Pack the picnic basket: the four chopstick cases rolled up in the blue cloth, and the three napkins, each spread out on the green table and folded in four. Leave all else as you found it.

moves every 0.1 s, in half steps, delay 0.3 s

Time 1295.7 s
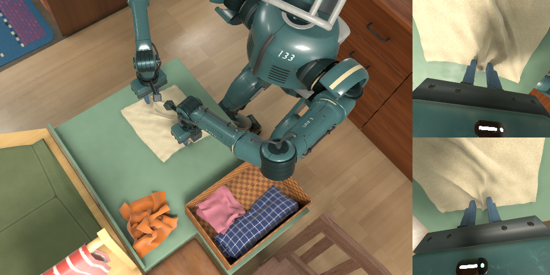C565 R465803427500600500419500441024e459733501 L498802388499600500581500559023e552724341

hold
R499510502501500498496 L503510500500500497497
hold
R500512503
L501510498501500498497
R500510503
L503512500
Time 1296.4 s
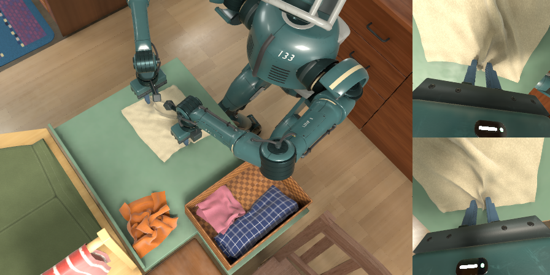C565 R465803427500600500419500441020e459733501 L498802388500600500581500559021e552724342

hold
R500512503 L503510500
hold
L503510500500500497503
R500510503
hold
L501512498501500498497
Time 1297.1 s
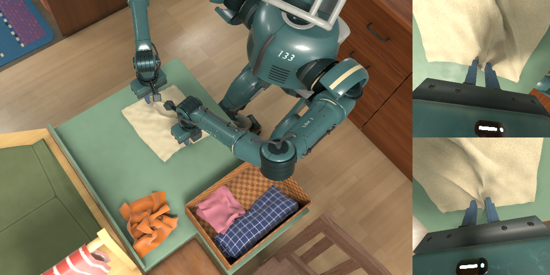C565 R465803427500600500419500441020e459733501 L498802388500600500581500559018e552724341

hold
R500512503 L501510498501500498490
hold
L503510500501502498510
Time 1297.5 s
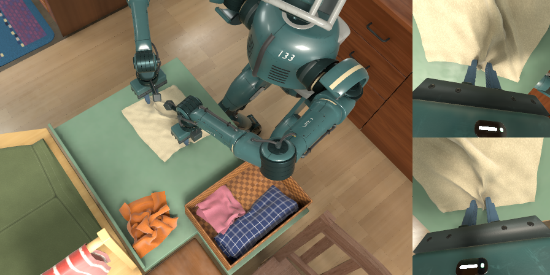C565 R465803427500600500419500441020e459733501 L498802388500600500581500559018e552724342

R500510503
hold
hold
R500512503
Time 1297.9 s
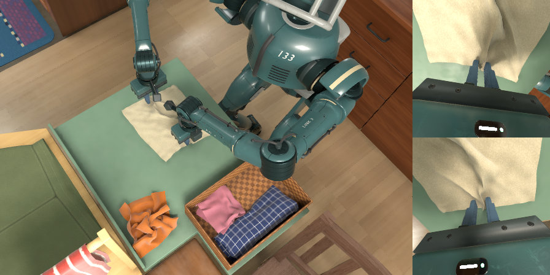C565 R465803427500600500419500441020e459733501 L498802388500600500581500559019e552724341

hold
hold
R500510503
hold
hold
R500512503
hold
hold
R500510503
L500512497
hold
R500512503 L501510498
hold
hold
R500510503
hold
hold
R500512503
hold
hold
R500510503
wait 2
R500512503
hold
R500510503
hold
L500512497
R500512503
R500512503500500500496 L501510498498500499496
hold
R500510503501500498496
L500510500501500498500
R499510502500500500496 L500510500501500498495
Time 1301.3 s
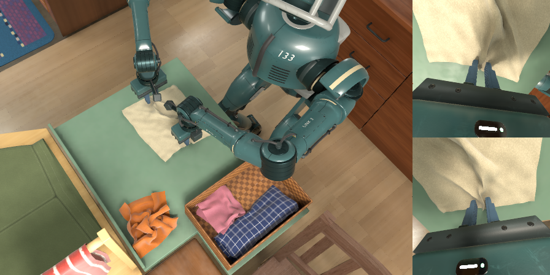C565 R466803427500600499419499441017e459733501 L498802388499600499581501559016e552724341

hold
R499512502 L503510500
R499512502501500498497
R499510502503500500496 L503512500501500498497
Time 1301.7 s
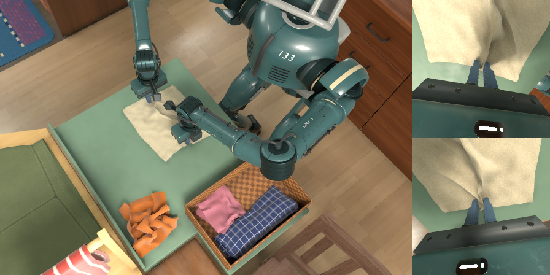C565 R465803428500600499419499441013e459733501 L498802388500600500581501559012e552724341

hold
R499510502500500500500
L501510498
R499510502500500500497 L501510498500500497497
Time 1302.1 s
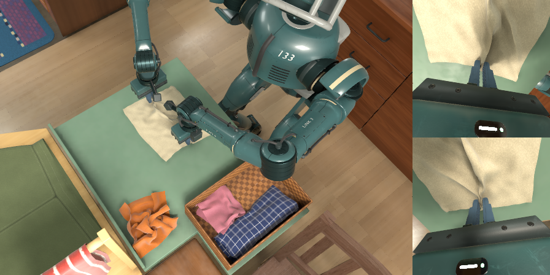C565 R465803428500600500419500441009e459733501 L498802388499600500581500559008e552724341

hold
R500512503501500498503 L503512500501500498504
L503510500
R500510503501500498495 L503510500501500498495
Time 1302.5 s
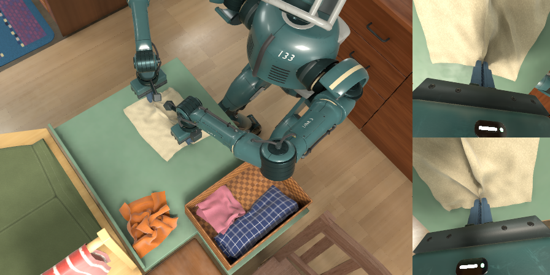C565 R465803428499600500419499441004e459733501 L498802388500600500581500559003e552724341

hold
hold
L503512500
hold
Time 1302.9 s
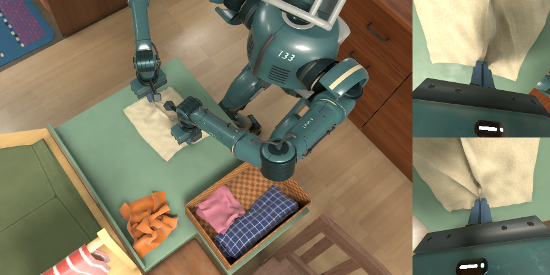C565 R465803428500600500419500441002e459733501 L498802388500600500581500559002e552724341

L503510500
R500512503
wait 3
R499506504 L503506500
R499500504 L504500498
R499486502 L502486497498498499500
R500470500 L500470497
R500460500500498500500 L498458496
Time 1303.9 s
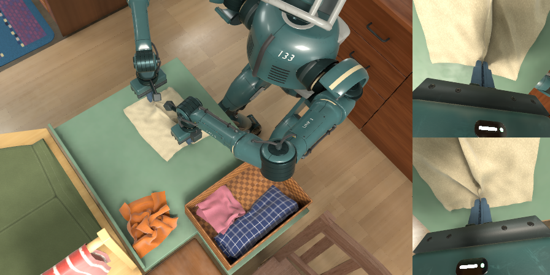C565 R465803428500600500419500441002e459733501 L498802388500600500581500559002e552724341

R498454499 L499456494
R497452498 L498454493
R498452496 L496452492
R496456495 L496454492e508474503
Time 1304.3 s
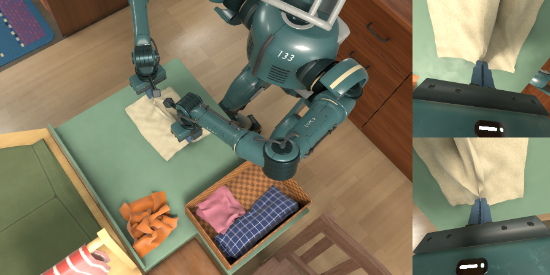C565 R465796428500600500420500440002e459731502 L498796387500600500580500560002e553721341

R496454492 L494454491
R495454489 L492456487
R492458487 L490458483
R486462482 L484462478
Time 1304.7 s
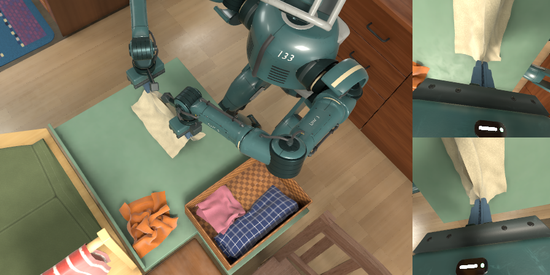C565 R464786427500600500420500440002e460727502 L498785385500600500580500560002e556717341

R481466479e501478478 L479466475
R476472475 L474472471
R473478473 L472478470
R470486470 L469486468498498499500
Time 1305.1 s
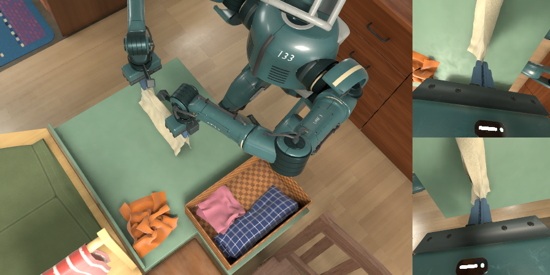C565 R462776424500600500420500440002e460724500 L495776381500600500580500560002e557713341

R468492469 L468492466e487500511
R466498468 L465496467e487502511
R464500468 L465500467e485508511
R465504470 L465506467e485512511
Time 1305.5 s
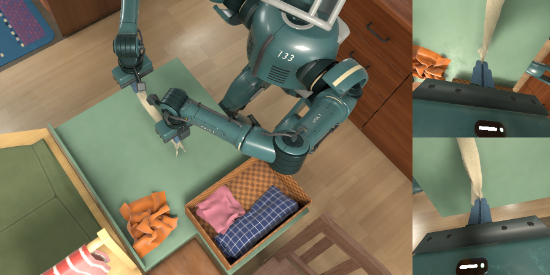C565 R456772418501600500420501440002e460721493 L489772375501600500580499560002e556713342

R465506470 L464506468e483512513
R467508474 L468506472e483512513
R472508477 L474508478
R481508486 L482508484
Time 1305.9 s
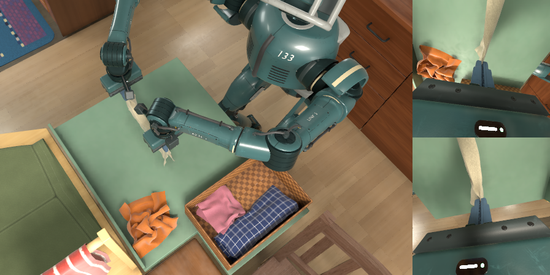C565 R449772410501600500420501440002e460721486 L481772367501600500580499560002e552715344

R489506492 L489504492
R494502495 L495502496
R498500499
hold
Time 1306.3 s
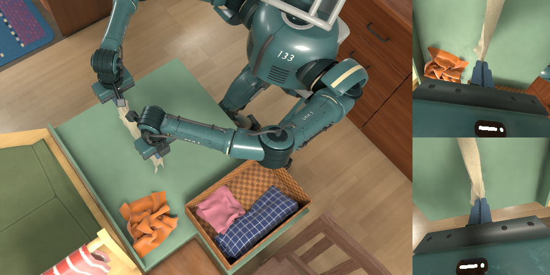C565 R444774406501600500420500440002e460722480 L476773363501600500580499560002e549717347

hold
hold
R502504501 L500504500499500502500
R502508501498500503500 L502508501498500503500
